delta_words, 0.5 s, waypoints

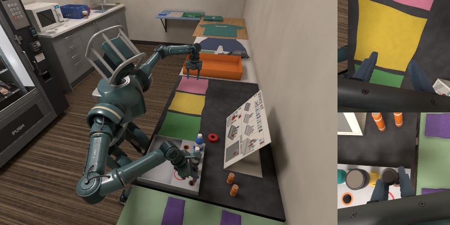R 108 739 456, 55 83 2, 2 1 -100, 19. L 164 654 1181, -1 100 -1, 97 0 -23, 60. Base. Camera 863, -1 64 77, 100 2 0

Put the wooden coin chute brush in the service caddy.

R left 3 down 7 away 1 close 3 L right 0 B500500500
